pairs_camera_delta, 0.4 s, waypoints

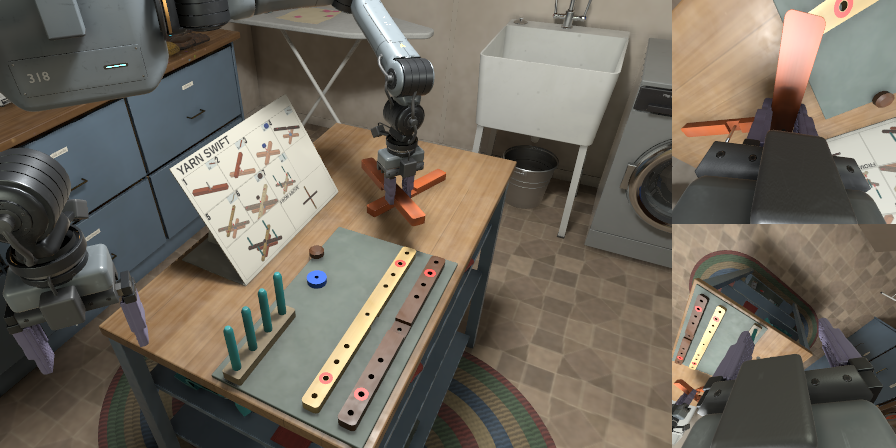R -281 140 586, 3 79 61, -94 23 -26, 94. L 147 -67 1191, 2 79 61, -93 24 -28, 33. Base. Camera 789, -3 -79 -61

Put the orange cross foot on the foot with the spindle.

R: position x=+0 y=+0 z=+0 | L: position x=+71 y=-68 z=+122 rotation rx=-0.1 ry=-13.4 rz=-10.5 grip=-33 | base forward=+0 left=+0 turn_left=+0.0
